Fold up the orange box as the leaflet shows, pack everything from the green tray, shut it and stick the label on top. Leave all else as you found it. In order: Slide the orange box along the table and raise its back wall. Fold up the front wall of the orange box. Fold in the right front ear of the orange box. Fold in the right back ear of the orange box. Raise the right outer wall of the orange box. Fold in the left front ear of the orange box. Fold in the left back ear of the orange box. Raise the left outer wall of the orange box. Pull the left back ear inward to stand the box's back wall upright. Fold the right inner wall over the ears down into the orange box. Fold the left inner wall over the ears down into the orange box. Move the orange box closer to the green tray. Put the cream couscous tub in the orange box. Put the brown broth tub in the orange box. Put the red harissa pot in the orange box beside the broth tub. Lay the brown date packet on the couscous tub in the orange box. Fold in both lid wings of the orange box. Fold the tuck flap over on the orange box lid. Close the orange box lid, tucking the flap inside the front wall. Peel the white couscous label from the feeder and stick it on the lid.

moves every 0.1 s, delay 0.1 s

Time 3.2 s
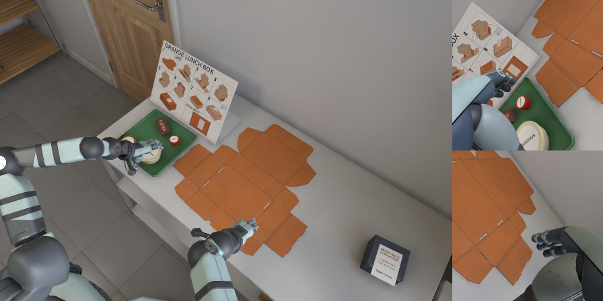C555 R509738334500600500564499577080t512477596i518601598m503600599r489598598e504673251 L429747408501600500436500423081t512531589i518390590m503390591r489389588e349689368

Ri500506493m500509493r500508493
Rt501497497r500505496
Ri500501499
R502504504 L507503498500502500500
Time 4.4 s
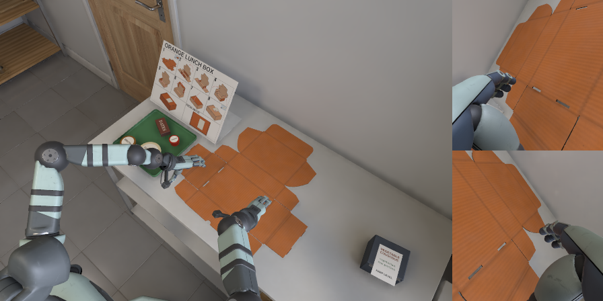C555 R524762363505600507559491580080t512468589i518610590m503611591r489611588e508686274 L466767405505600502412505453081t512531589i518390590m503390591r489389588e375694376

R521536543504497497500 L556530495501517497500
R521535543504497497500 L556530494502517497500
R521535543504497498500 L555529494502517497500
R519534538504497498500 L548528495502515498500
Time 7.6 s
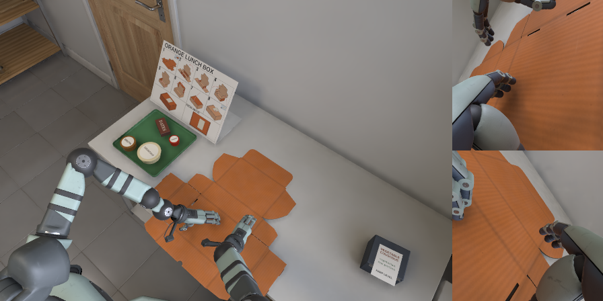C555 R513785354508599515549483585080t512469589i518610590m503611591r489611588e515697274 L475792365509600502402510483081t513531589i518390590m503390591r489389588e392706379

hold
hold
Lt502499501
R504496498501500504500t500502502i500497503m500497502r500497502
R520484494503503518500t500506505i500493505m500494505r500494505 Lt501499501
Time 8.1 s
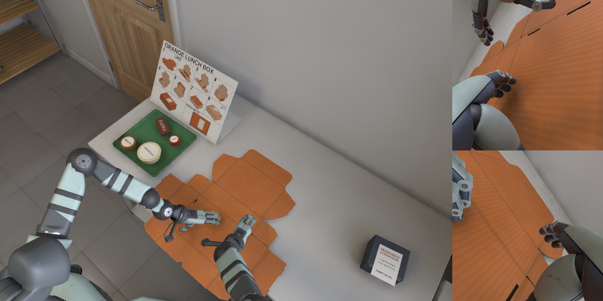C555 R513785354508598515549483585080t513469589i518610590m503611591r489611588e515697274 L475792365510600502402510483081t514532588i518390590m503390591r489389588e392706379

R536473490505507531500t500509507i500490507m500491507r500491507
R544468488507508536500t500510508i500489508m500490508r500489508
R543469489507508537500t500508506i500489508m500489508r500489508 L499501498502500498500
R541471490507508537500t500505503i500489507m500488507r500488507 L499500497506500496500t500499502
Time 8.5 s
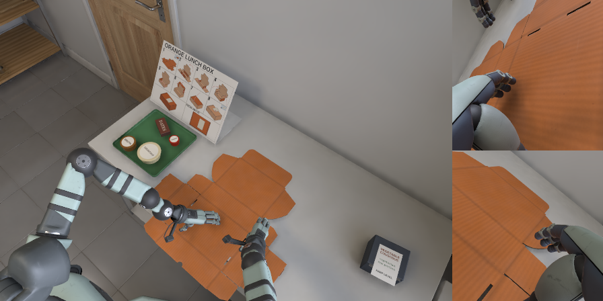C555 R527774350468592524561500579080t513478597i518599598m503601599r489600596e524701252 L475792364510600502402510483081t514532588i518390590m503390591r489389588e392706379

R539476492507509537500t500505502i500489506m500488505r500488505 L498499496510500494500
R537486497508511536500t500506503i500488504m500488503r500488502 L498499496511500493500t500499502
R535499503510513534500t500507504i500488502m500489501r500489501 L498500497511500492500
R531513511512516532500t500507503i500490500m500489500r500490500 L497500498510499493500
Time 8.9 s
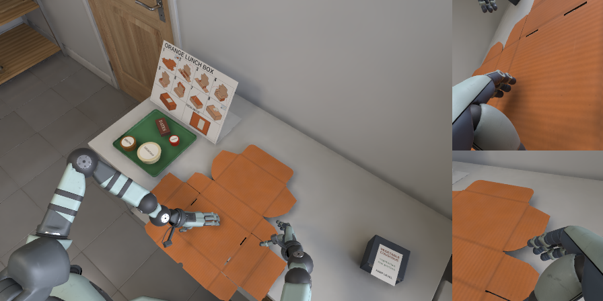C555 R540765348435565539565523572080t513484600i518586605m503588605r489587602e527709248 L475791364516598513403518485081t512531589i518390590m503390591r489389588e392706379

R529523516512518531500t500508503i500493499m500496500r500495500 L497501499509499493500
R527528520512520530500t500509502i500500499m500496500r500496500 L498500498507500494500
R523526518511518526500t500510501i500499500m500497500 L498500499504500496500
R512516510507511516500t500509501m500500499r500498500
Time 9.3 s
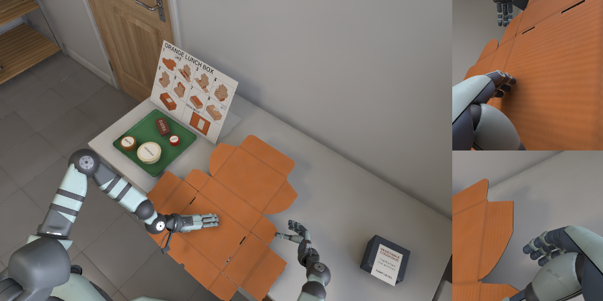C555 R553772355427524564567541561071t513493604i517576605m503579605r490578602e530729252 L475791363523594525405527487081t512531589i518390590m503390591r489389588e393707379

R503505503t500512502i500491500m500496500
Rt500499500i500499500m500499500 Lt502499500
Rt500500499
Rt500497498i500504500 Lt502500500
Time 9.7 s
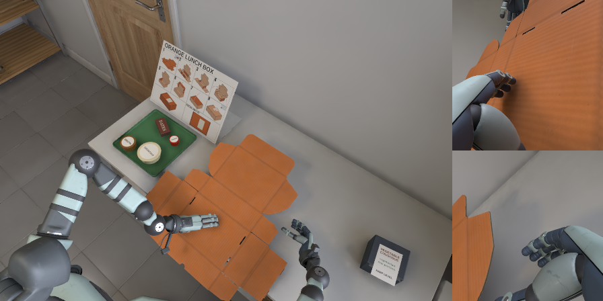C555 R557776357431509572567547558056t513504606i517571605m503575605r490576602e529737254 L475791363524593526405528488081t512531589i518390590m503390591r489389588e393707380

Rt500500499
R497499500t500507500i500495500m500497500
Rt500501500i500501500m500501500
Rm500501500
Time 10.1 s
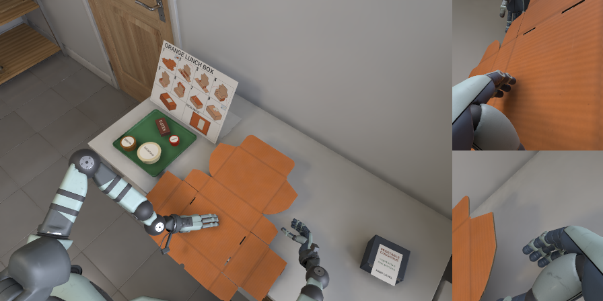C555 R557776358431509572567547557059t513503605i517574606m503575605r490576602e529737254 L475791363524593526405528488081t513531589i518390590m503390591r489389588e393707380

Ri500503500
Lt502499501
hold
R498499500
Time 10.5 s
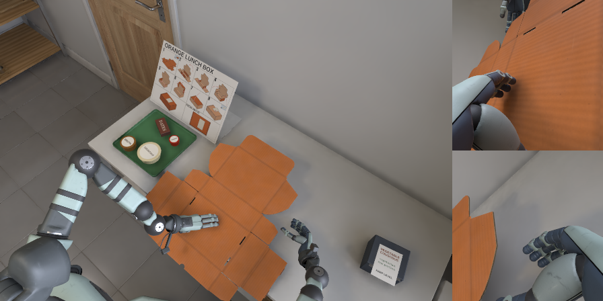C555 R556776358431510572567547557060t513503604i518576606m503576605r490576602e529737254 L475791363524593526405528488081t513531589i518390590m503390591r489389588e393707380

R488498507 Lt501499501
R475498516500499499500 L499501500
R467497522
R467496522500499499500e498500507
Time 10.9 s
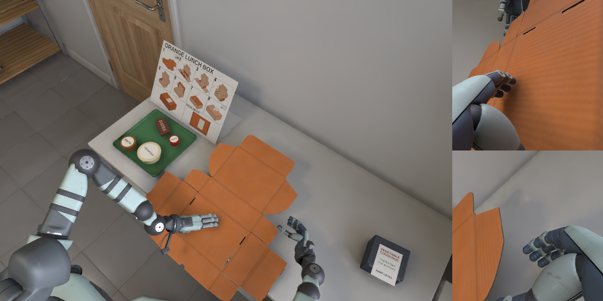C555 R552776361431510572567547558060t513503604i518576606m503576605r490576602e529736255 L475791363524593526405528488081t513531589i518390590m503390591r489389588e393708380

R471494518501499498500 L500503500497500502500t500499501
R476493513501499497500 L500505499493499506500
R482489505501498496500 L501506500489499510500
R486483496501496495500 L501508501486499513500
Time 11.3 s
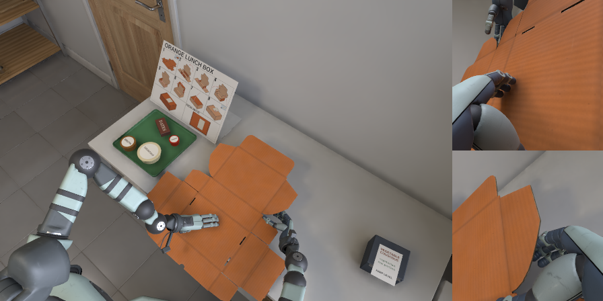C555 R540774369430511571567544559060t513503604i517576605m503576605r490576602e529735257 L475791363520595522404524486081t513531589i518390590m503389590r489389588e394706379

R487478487502495492500 L500509502486499513500
R485475482503495490500i501496500 L500510501488500513500e507504499
R482475477503494489500 L499509501491500509500t502499501m502502503e506506500
R478477472504493488500i502495500 Lm502503503e504504500
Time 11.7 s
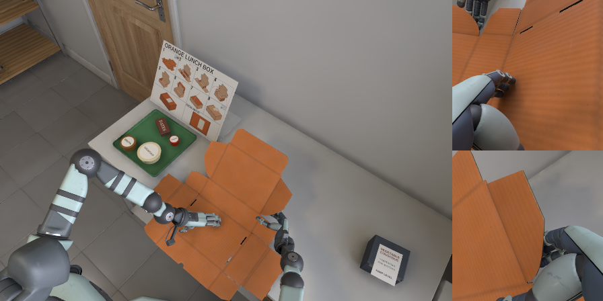C555 R533765363428518567568534565061t513503604i517578605m503576605r490576602e530728247 L476793363503600503402503483081t512531589i517390589m502387589r489389588e396705378

R475482469504493488500 L498506499498500503500m502503504
R473487466504493487500i501496500 Lm502504504
R473493466504494487500i501496501m500499500 L497506499
R473499467504494488500i500497501 Lt502499502
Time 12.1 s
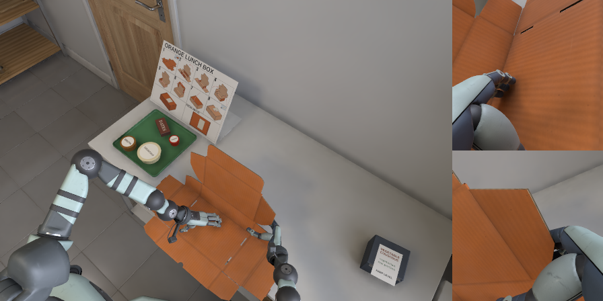C555 R525759352426526562567521572060t513503604i518575605m503577605r489577602e530724236 L476793363502600500402502482081t512531588i518390589m503388589r489389588e396705378

R476504470503495490500m500498500r500498500 Lm501505504
R479507474503496491500i499501500r500497500
R484508480503497493500i499503500m500499500r500496500 Lm500506504
R489506487502498496500r500495500
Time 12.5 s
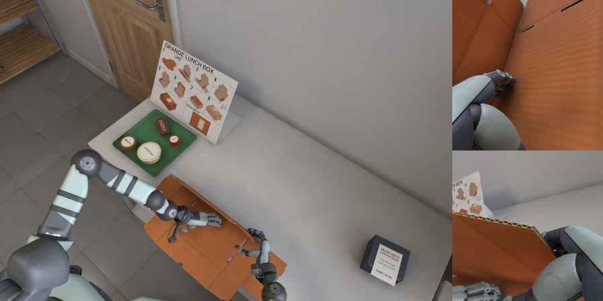C555 R515760339427535558564507577059t513503604i518573606m503576605r489579602e527725223 L476793363502600500402502483081t513531589i518390589m504387590r489389588e396705378

R494504494500499498500 Lm500507504
R498502498 Lm500507505
R507496510498501504500r500494501 Lm499507505
R519491524496503509500
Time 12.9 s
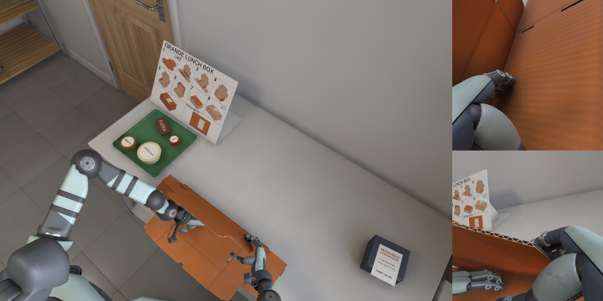C555 R512762336427538557563502578060t513503604i517575606m503575605r489578602e526726220 L476793363502600500402502483081t513531589i518390589m504388590r489389588e396705378

R529491536495505513500e508496536 Lt501499501m499508505
R534496541495506515500r500498500e508501541 L497507500
R537503537495507515500 Lm500508505
R538510530495507514500 Lm499509505
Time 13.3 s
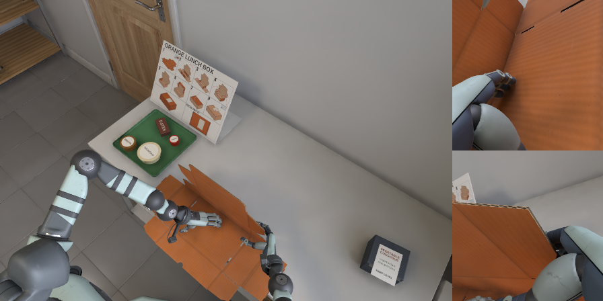C555 R523759348425529560566517574060t513503604i517576606m503575605r490574603e529725233 L476793363502600500401502483081t513531589i518390590m504388590r489389588e396705378

R540515517496507512500r500501500
R542514504498506510500r500502500
R542511490498504507500r500503500 Lm499509505
R539507482499503504500
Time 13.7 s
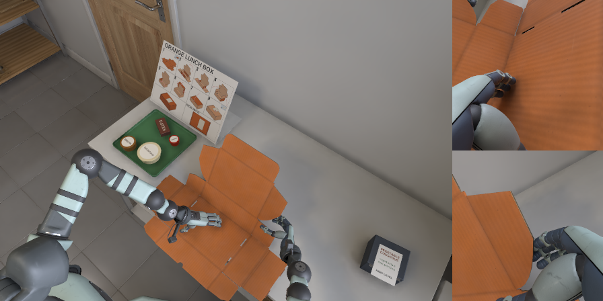C555 R540764356427519565567533566060t513503604i517576606m503575605r490574602e530728244 L476793363502600500401502483081t513531589i518390590m504388590r489389588e396704378

R526504484
R511502493
Lm500509505
hold
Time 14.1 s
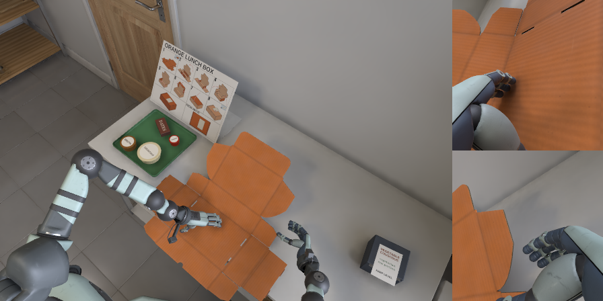C555 R551766351428516567568536564060t513503604i517576606m503575605r490576602e530730244 L476793363502600500401502483081t513531589i518390590m503389590r489389588e396704378

Re500502501 Le503505500
R499497500 L496504500m500510505
R499491500e500492501 L496498500e503496500
R499482500e500483502 L496489500e504486500
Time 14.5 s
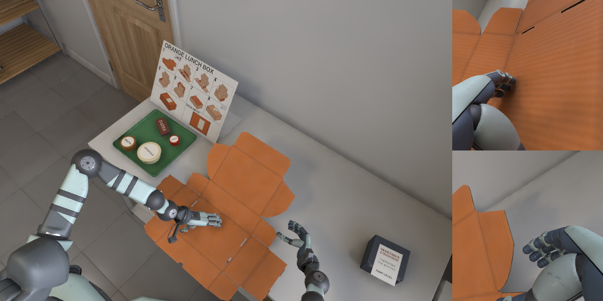C555 R551766351428516567568536564060t513503604i517576606m503575605r490576602e530730244 L476793363502600500401502483081t513531589i518390590m504389591r489389588e396705378

R498475499e500476502 L497480500m499508504e503478499
R497471499e500476501 L498472499t499500499m500498499e501474498
R498473499e500478502 L498473499t499501499m500493496e500477499
R499476500e500480503 L499476500m500492496e501479500
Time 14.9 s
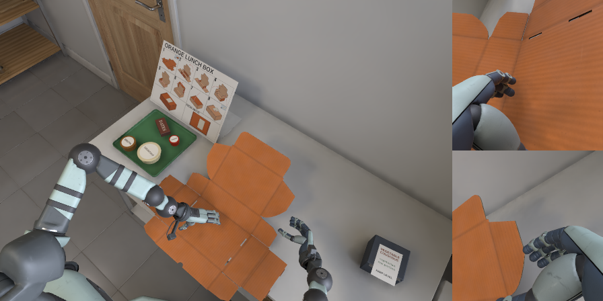C555 R551757351428516567568536564060t513503604i517576606m503575605r490576602e530721243 L475786363500600500402500483081t514530590i518390590m503398595r489389588e396696377

R499478500e500479503 L499478501e501479500
R498479500e500480503 L499479500e502480500
R498479500e500480503 L498479499e501480500
R499478500e500480503 L498479499e501481500
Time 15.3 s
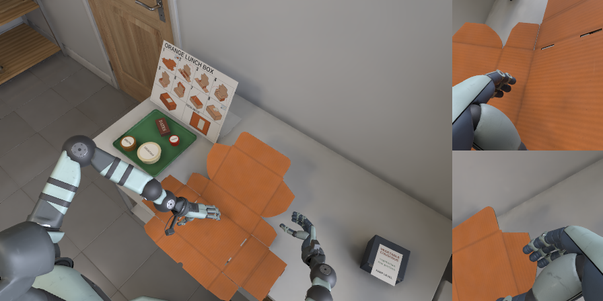C555 R551747351428516567568536564060t513503604i517576606m503575605r490576602e530712243 L475776363500600500402500482081t513531589i518390590m503390591r489389588e396687377

R499480500e500481504 L499480500e502482500
R498486499e500484504 L499486500e503486501
R498493499 L499494500e503493501
Le502500501
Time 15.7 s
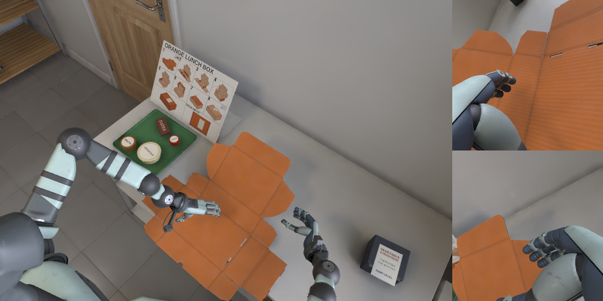C555 R551739351428516567568536564060t513503604i517576606m503575605r490576602e530703243 L475768363500600500402500483081t513531589i518390590m503390591r489389588e396679377

hold
hold
R498499500
R496501498500499497500 Lt500499502i500502502m500502502r500502501
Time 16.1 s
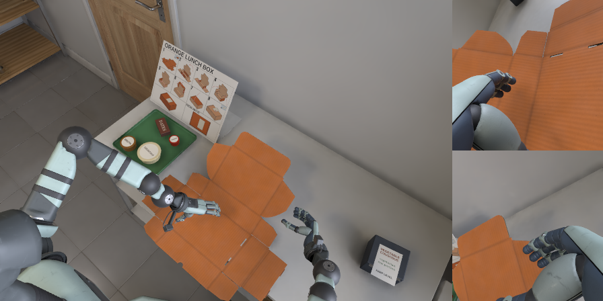C555 R551739351428516567568536564060t513503604i517576606m503575605r490576602e530702244 L475768363500600500402500483081t513531589i518390590m503390591r489389588e397679378

R484511487499495484500 L500502501t500495504i500505504m500505504r500505504
R470522475499490470500 L502506502t500492507i500508507m500508507r500508507
R462528469499487462500 L502509501501500499500t500489508i500510508m500510508r500510508
R460529468499487460500e497495472 L502509501i500511508m500511508r500511508
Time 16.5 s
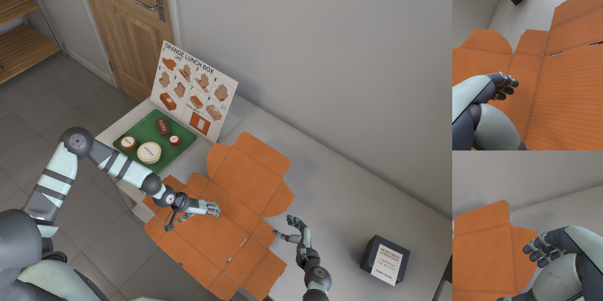C555 R543747344429538560569517570060t513503604i517576606m503575605r490576602e530700238 L476770364500600500402500482081t513526594i518396595m503396596r489395593e397679378

R460530468498487460500e495498470 L502509502t500494503i500512507m500512506r500512507
R460531468498487461500 L503508502t500496502i500507504m500507503r500506503
R458531469499487461500 L503509502t500495503i500506504m500506503r500505503
R456529471501488462500 L503508502500500499500t500494504r500503502
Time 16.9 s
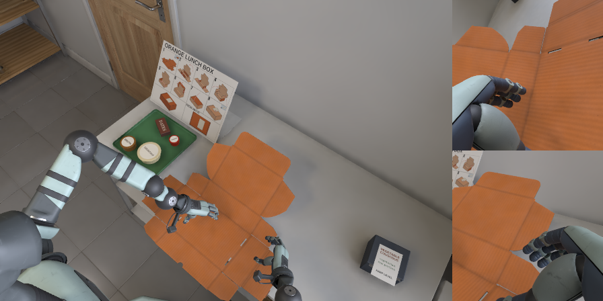C555 R528761330453575546554483582060t513503604i517576606m503575605r490576602e528699225 L478774364500600500402500482081t513517600i518408603m503408603r489407600e399683378

R450527474504491467500 L502509502m500501500r500503502
R444524478508494473500 L502509502t500484503i500511503m500507501
R443519483511497479500 L502508502500500499500t500497501i500499500m500501500
R445517486512500483500 L502507502i500497499
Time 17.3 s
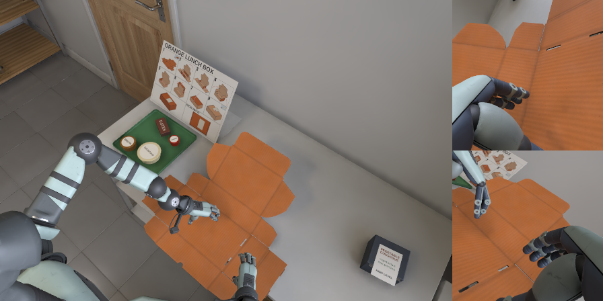C555 R507772320484586548531458585060t513503604i517576606m503575605r490576602e526704218 L479778365501600500402501482079t513506604i518417606m503413605r489410602e401686378

R448517488512501485500e500551530 L502507501m500497500
R449520490512501485500 L503507502
R451525493510501486500e480574534 L503508502501499499500
R455532499507501488500e469572523 L502508502
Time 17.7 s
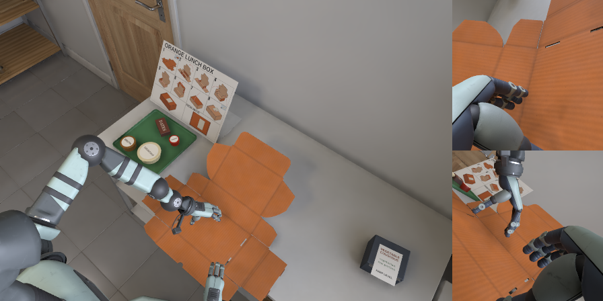C555 R483782315503578562518438577060t513503604i517576606m503575605r490576602e523732232 L481782366502600501402502482081t513510603i518411604m503410605r489410602e403689378

R462533506505501491500e465560511 L502510501500500499500
R476524512503501494500e473539505 L501515500
R491511516e486518505 L499520500
R506497520500500499500e501499507 L499517500
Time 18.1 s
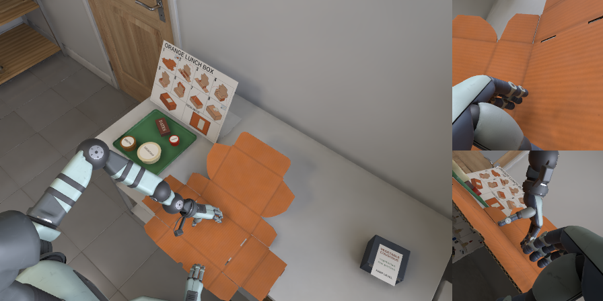C555 R473792319511575566513433573060t513503604i517576606m503575605r490576602e513749235 L482787367503600501402503482081t513510603i518411604m503410605r489410602e404692378

R512490518 L499511500
R508492510 L499507499
L498506499
Rt499503500
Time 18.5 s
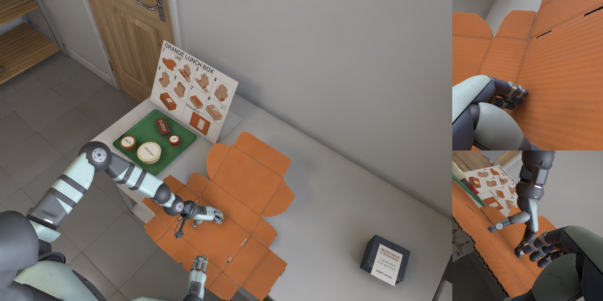C555 R476790325511575565513434574062t513500604i517576606m503575605r490576602e514748237 L482790367504600501402504482081t512512603i518411604m503411605r489410602e405695378

R501499501
Rt499504501 Lt501498501
Rt499505501 L497508499m501498501
R501496501 L497509499
R502491501t499506500 L497509499
R503484503498499500500 Lt502498501
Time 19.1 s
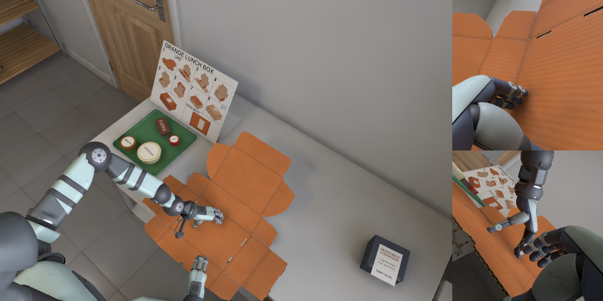C555 R476789325511575565513434574062t513501604i517576606m503575605r490576602e514747237 L482790367504600501402505482081t512511603i518411604m503411605r489410602e405696378

R504478505496499500500t498506500
R505473507494500501500t498506501 Lt502497501m502498501
R507470511493500501500t498507501
R510471516493499501500
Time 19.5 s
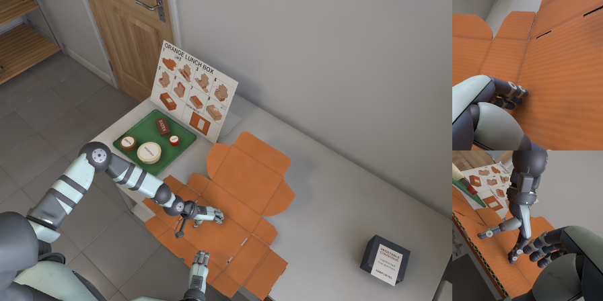C555 R478781327510579560513439578062t512501604i517576606m503575605r490576602e518742238 L482790367504600501402505482081t513511603i518411604m503411605r489410602e405696378

R514475521493499501500t499507500
R517480524492499502500e518461510
R518487525492499502500t500508500e515462510
R519494525492500501500t500509500
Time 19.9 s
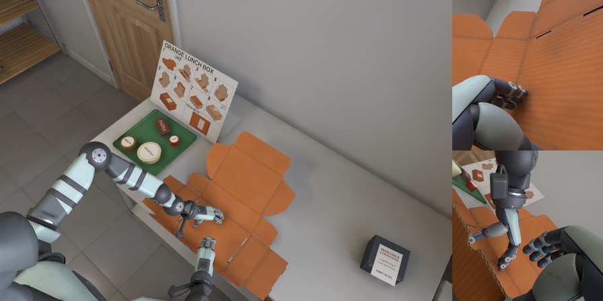C555 R484772335508585552514447584062t512501604i517576606m503575605r490576602e525730242 L482790367504600502402505481081t513511603i518411604m503410605r489410602e405696378

R519501525493500501500t500509500 Lt501496501
R518505523494500501500t499509500
R516509519494500501500 Lm502498500
R509507510
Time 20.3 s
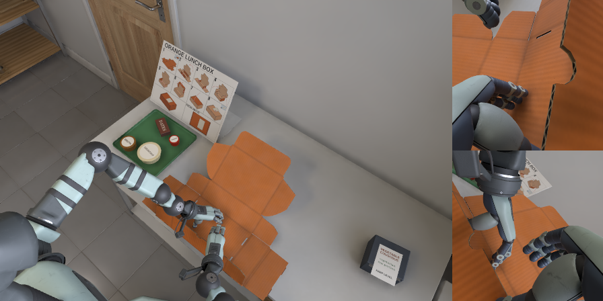C555 R492772345507589544515455588060t513503604i517576606m503575605r490576602e528718247 L482790367504600501402504481081t513511603i518411604m503410606r489410602e405696378

R496498494501500500500
R490494476505500499500 Lt500495501
R497499461507500499500
R512506453507500499500t499503501 Lt500494501m501499500
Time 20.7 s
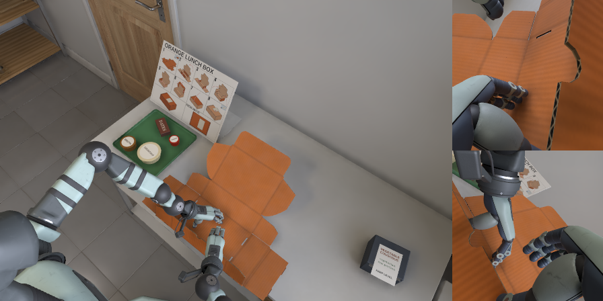C555 R490771340508588546515453587055t513508604i517576606m503575605r490576602e528718246 L482790367504600501402504481081t513511603i518411604m504410605r489410602e405696378

R526512453506500499500t498500501 Lt500494501
R533512461t498499500 Lt500494501
R536505476t498498500e493485461
R531497495500500500500t499497500 Lt500496501
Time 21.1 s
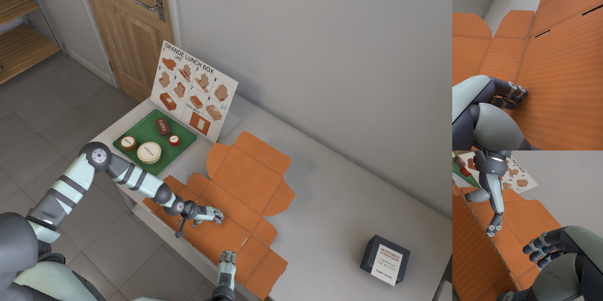C555 R501775322509585552514447584055t512508605i517576606m503575605r490576602e526718225 L482790367503600501402503481081t513510603i518411604m503409605r489410602e405695378

R520491516 Lt500496500m501501501
R506489530t499498500
R493489534t499500499 Lm502501501
R483491531 Lt500496502i500502501m501502501
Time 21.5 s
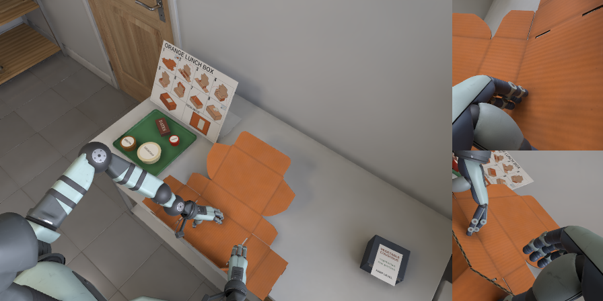C555 R508772329509585552514447584061t511502605i517576606m503575605r490576602e526714224 L482790367503600501402503481081t513511602i518411604m503409605r489410602e405696378

R476494525 Lt500488503i500507502m500504501
R482498511t501503500 Lt500479504i500512503m500507501
R504501487499500501500t502503500 Lt500477504m501507502
R526500470496501505500 Lt500482503i500505501m501506501
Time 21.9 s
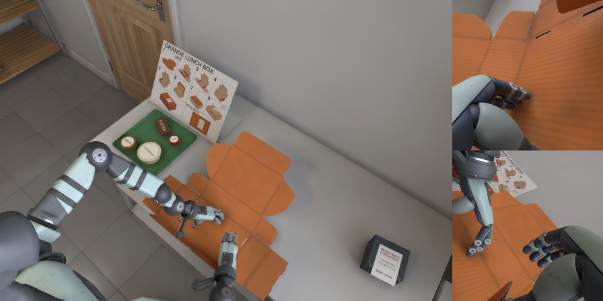C555 R501770337508585552514447584060t511503604i517576606m503575605r490576602e528716235 L482790367504600501402504482081t512510603i518418606m503410605r489410602e405695378

R535496467490503514500e493476455 Lt500487503i500501500m501504501
R537494472484505522500t501500501 Lt500492502i500497499
R541494476480508527500t501499501 Lt501495502i500496499m501502501
R543496483478509528500t500499500 Lt501497501i500496499m501501501
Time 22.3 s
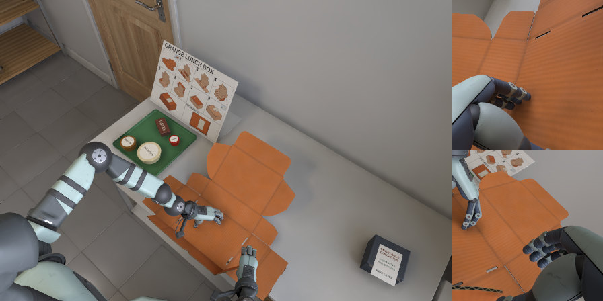C555 R515768323491592538529466589059t512504604i517576606m503575605r490576602e526707219 L482789367503600501402503482081t512508604i517418606m503411605r489410602e406695378

R544502500479511527500 Lt501498501i500496499
R543508519481512524500 Lt501499500m501500500
R541514536483513521500 Li500498499
R539517544485513518500 Lt501499500
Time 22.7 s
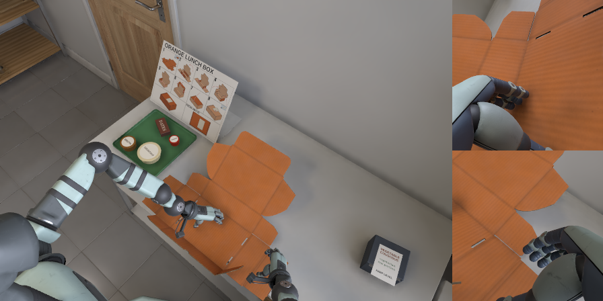C555 R533769325460590517549505587060t512503604i517576606m503575605r490576602e528701227 L483790367504600501402504482081t512510603i517413605m503412605r489410602e405696378

R534519543487512515500 Li500498500
R529519537489511513500e492504573 Lt500499501m500499501
R521522530492508509500 Lt500499501
R512527522496504503500
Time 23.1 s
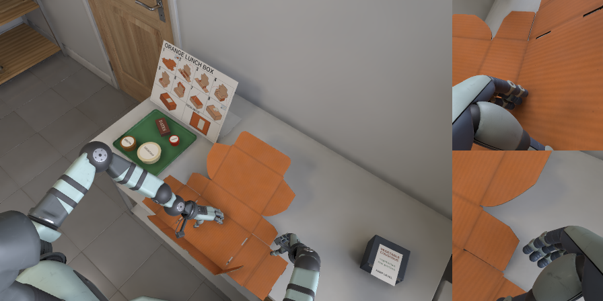C555 R547778343442581510559533574060t512503604i517576606m503575605r490576602e527702264 L483790367504600501402504482081t512510603i518411604m503412605r489410602e405695378

R504525512
R501512505 Lt501499500
hold
R500500500500501500500
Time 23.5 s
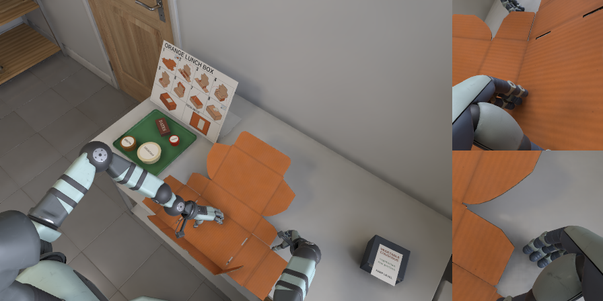C555 R548785346442581509559534573060t512503604i517576606m503575605r490576602e525707271 L483790367504600501402504482081t512510603i518411604m503412605r489410602e405695378

hold
R499500500500500500500
Lt501499501
R498500501
R491499507497499501500
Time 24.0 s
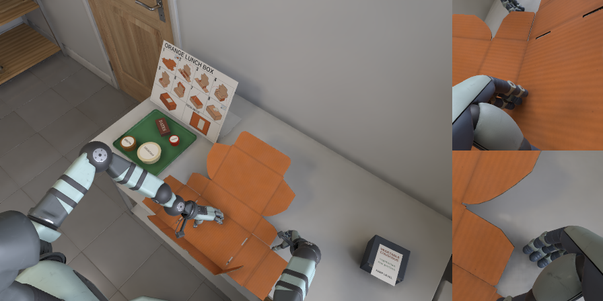C555 R548785346442581510560534573060t512503604i517576606m503575605r490576602e525707271 L483790367504600501402504482081t512511603i518411604m503412605r489410602e405695378

R482499513495499503500
R477498515495499503500
R478497511496500503500
R486488502502500504500
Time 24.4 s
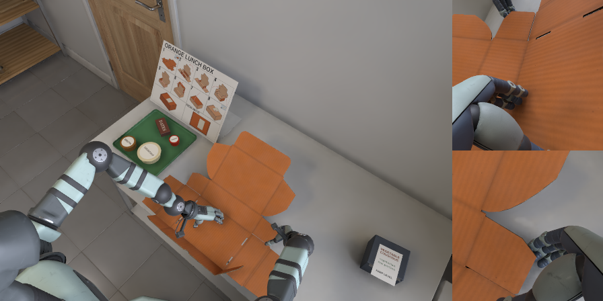C555 R541784351439579504557541571060t512503604i517576606m503575605r490576602e522706276 L483790367504600501402504482081t512510603i518411604m503412605r489410602e405695378

R493480493509501506500
R490475485516501507500
R479475482520499507500
R468477489519496502500i501499499
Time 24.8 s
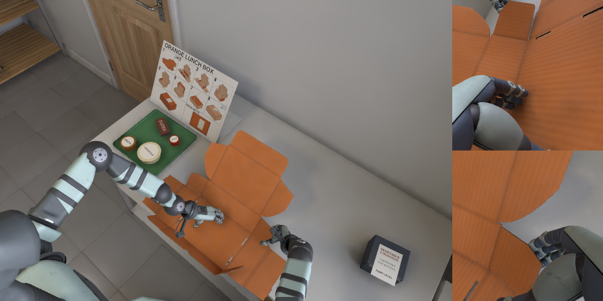C555 R535776348432572516555534576060t512503604i517577606m503575605r490576602e527704265 L483790367504600501402504482081t512511603i518411604m503412605r489410602e405695378

R460481501515493497500
R458490515511493495500
R466499520506495497500i501498500
R497504505499500501500e499507506
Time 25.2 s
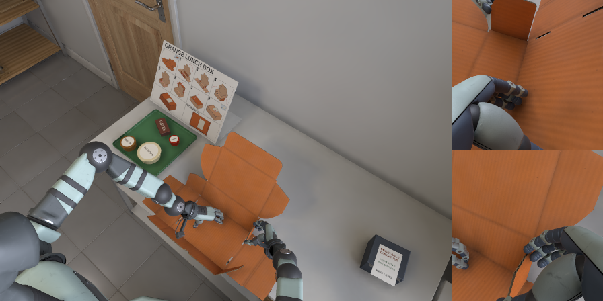C555 R519770351433570525549515586060t512503604i518576605m503575605r490576602e529706253 L483790367504600501402504482081t512510603i518411604m503412605r489410602e405695378

R528504483494505505500e500502492
R535501459499508508500i499499501m500501500
R521498443508509509500
R506495434516511509500
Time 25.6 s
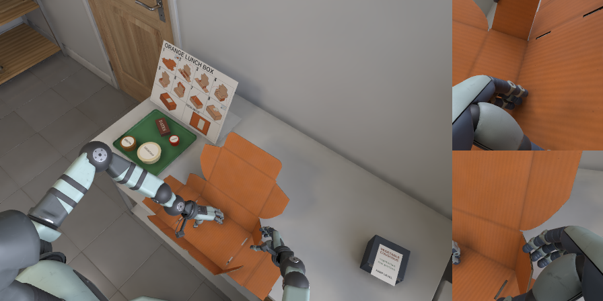C555 R528771341430565530554520582060t512503604i519576605m503577605r490576602e530706247 L483790367504600501402504482081t512511603i518411604m503412605r489410602e405695378

R495496434519513509500
R479508443520515510500
R465519452520516511500i500501500
R457527460520518511500
